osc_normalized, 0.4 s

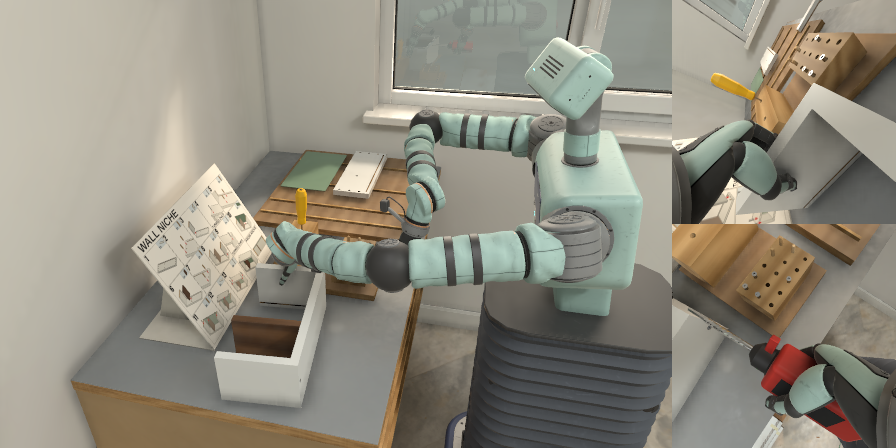R 402 62 129, 28 75 -61, 1 -63 -77, 11, tips 12 24 105, 23 54 101, 4 42 92. L 657 68 85, 23 2 -97, -16 99 -2, 11, tips 4 -23 103, 20 -46 105, 5 -47 106. Base. Camera 254 1094 912, 22 -82 -52, -97 -25 -2

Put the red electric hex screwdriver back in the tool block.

[0.022, -0.018, 0.573, 0.134, 0.099, -0.143, 1.00, 0.000, 0.000, 0.000, 0.000, 0.000, 0.000, 0.000, 0.000, 0.000, 0.000, 0.000, 0.000, 0.000, 0.000, 0.000, 1.00, 0.000, 0.000, 0.000, 0.000, 0.000, 0.000, 0.000, 0.000, 0.000, 0.000, 0.000, 0.000]
